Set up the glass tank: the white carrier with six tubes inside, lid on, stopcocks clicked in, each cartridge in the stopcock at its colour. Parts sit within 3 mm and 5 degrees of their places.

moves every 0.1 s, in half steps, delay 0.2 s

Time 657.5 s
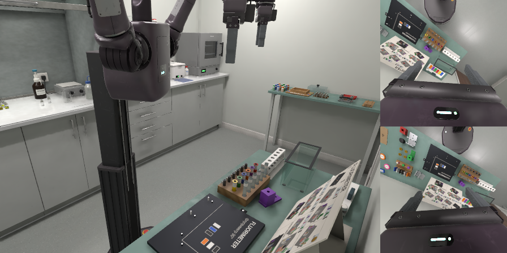C522 R528516398500600500520500598110e452452385 L570512483500600500521500598110e508448532

B535504485
B532504487
B529503488
B526503489
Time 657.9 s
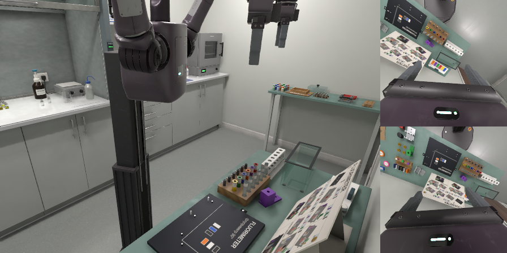C522 R538516394500600500524500597110e461452383 L584512476500600500525500597110e522448529

B523503490
B520503492
B518502493
B515501494
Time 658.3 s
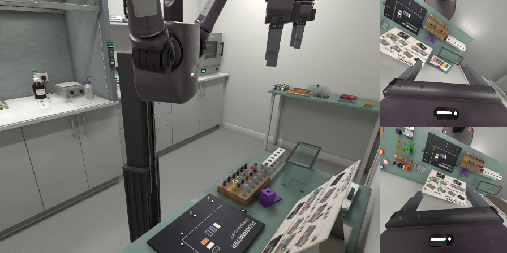C522 R547516389500600500528500596110e471452382 L596512470500600500528500596110e538448524

B511501496
B507501497
B504501498
hold
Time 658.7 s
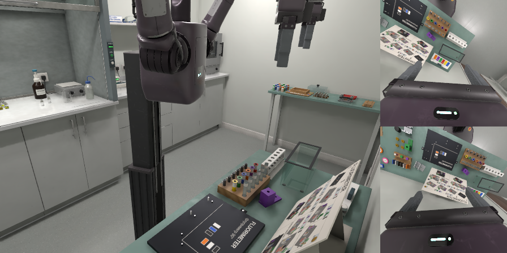C522 R551516387500600500529500596110e475452381 L601512467500600500529500596110e544448522

hold
hold
hold
hold
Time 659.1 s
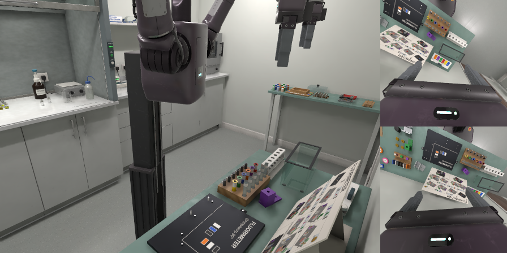C522 R551516387500600500529500596110e475452381 L601511468500600500529500596110e544448522

L501512506500506500500
L500528512500514500494
L499550521500524500500
L500568526500532500482
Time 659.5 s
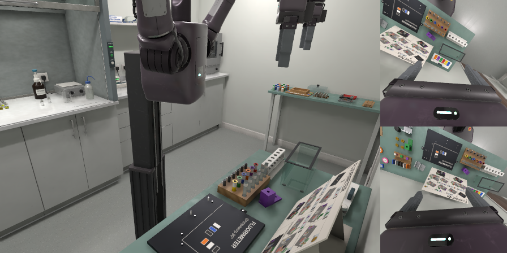C522 R551516387500600500529500596110e475452381 L601515468500600500534500594110e546449524

L501576527498536499500
L501580527498536499479
L500582526500536500500e540532533
L501580524500538500488e541536529
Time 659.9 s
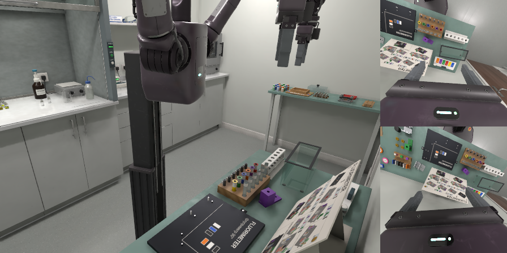C522 R551516388500600500529500596110e475452381 L602531473500600500558500582079e553454535

L501580524500538500500e544542528
L501580524500538500493e543544526
L501580527500538500500e540546523
L501580527500536500500e538548522
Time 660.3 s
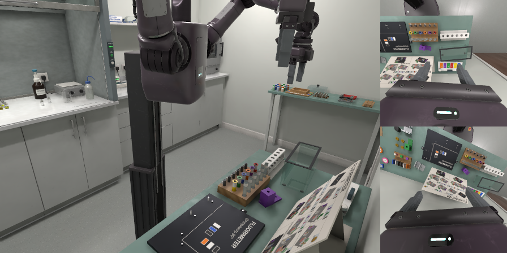C522 R551516387500600500529500596110e475452381 L602547478500600500576500565061e560460540

L501580524500536500500e539554521
L501580524500538500500e534550517
L501580524500538500500e531552518
L501580524498538499500e531558518
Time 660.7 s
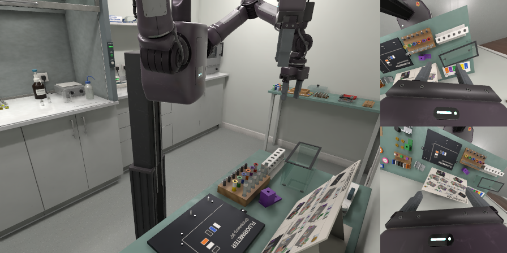C522 R551516387500600500529500596110e475452381 L603568484500600500593500536060e570473547

L503580525498538499500e527560517
L503580525500536500500e526566515
L501580524500536500500e522558510
L501580524501538498500e518556509
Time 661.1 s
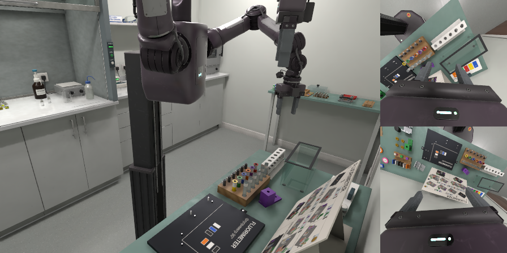C522 R551516387500600500529500596110e475452381 L604586489499600500600501508060e576487551

L501580524501538498500e516554505
L501580524498538499500e513558506
L501582524498538499500e510556507
L501584524500538500500e509560504
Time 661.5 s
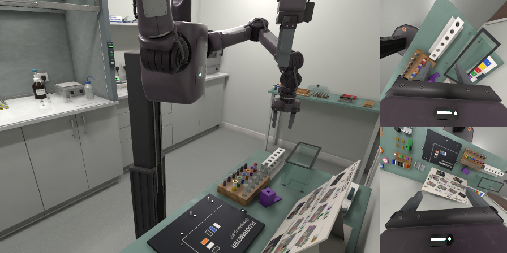C522 R551516387500600500529500596110e475452381 L605604494500600500598500479060e579499554

L503584525500538500500e508558498
L502584523498536499500e506556499
L502584523498536499500e502564501
L500582522500534500500e501564498
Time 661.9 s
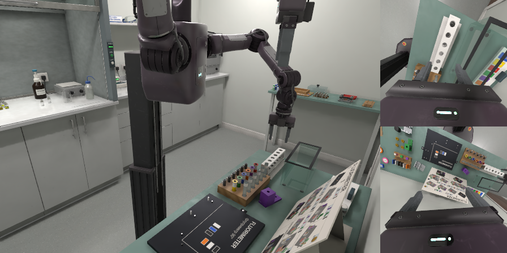C522 R551516388500600500529500596110e475452381 L606624499500600500588500452060e581511555

Re508500503 L499564516501526498500
L501540510499516497500e500532493
L499518504498508499500
L495508504
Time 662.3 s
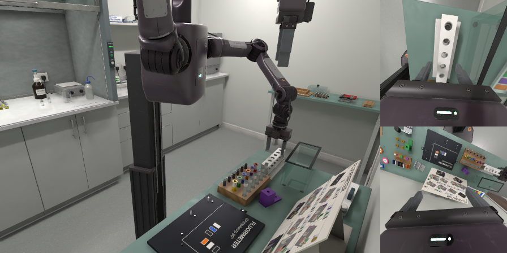C522 R551516388500600500529500596110e475451381 L607638503500600500576500435060e581521554

hold
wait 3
L496496499
hold
hold
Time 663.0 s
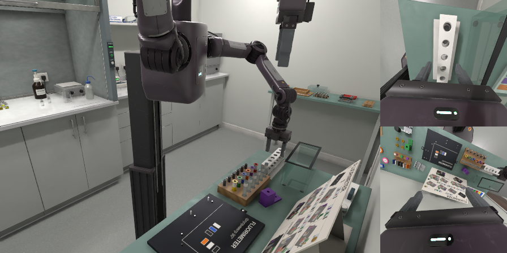C522 R551516388500600500529500596110e475451380 L606639503500600500576500435060e580522555

hold
L499514502
L499532502
L499538502
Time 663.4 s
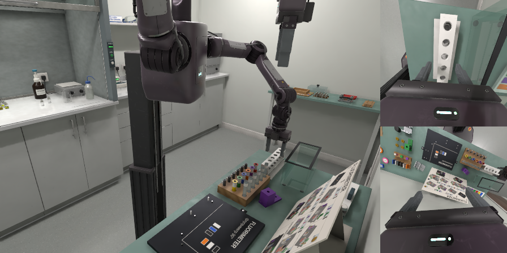C522 R551516388500600500529500596110e475451380 L606640503500600500576500435060e580523555

L500532500500500500468
L500520500
L497508501
L497502501
